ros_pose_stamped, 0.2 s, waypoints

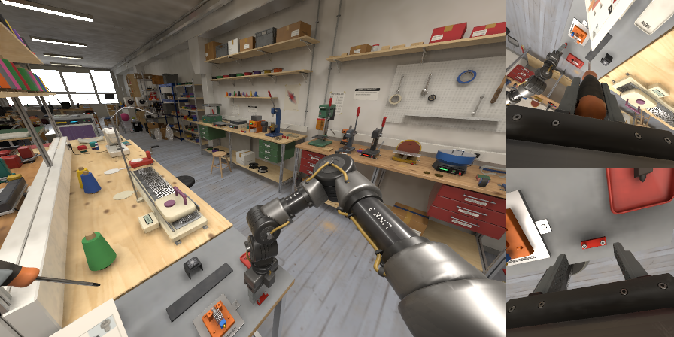R 462 -191 59, 0 0 -100, 39 -92 0, 72. L 429 261 431, 20 -55 -81, 75 62 -24, 31. Base. Camera 137 -35 672, 85 -33 -40, -36 -93 0
right_pose: {position: {x: 0.4617, y: -0.1914, z: 0.0594}, orientation: {x: -0.980, y: -0.197, z: -0.001, w: 0.000}}
right_gripper: {position: 0.0717}
left_pose: {position: {x: 0.4293, y: 0.2609, z: 0.4314}, orientation: {x: 0.376, y: 0.875, z: -0.224, w: 0.208}}
left_gripper: {position: 0.0305}
base: {forward: 0.0000, left: 0.0000, turn_left: 0.000}

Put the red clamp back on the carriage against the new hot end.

right_pose: {position: {x: 0.4627, y: -0.1966, z: 0.0578}, orientation: {x: -0.980, y: -0.198, z: -0.002, w: -0.002}}
left_pose: {position: {x: 0.4290, y: 0.2619, z: 0.4316}, orientation: {x: 0.376, y: 0.875, z: -0.224, w: 0.208}}
left_gripper: {position: 0.0000}
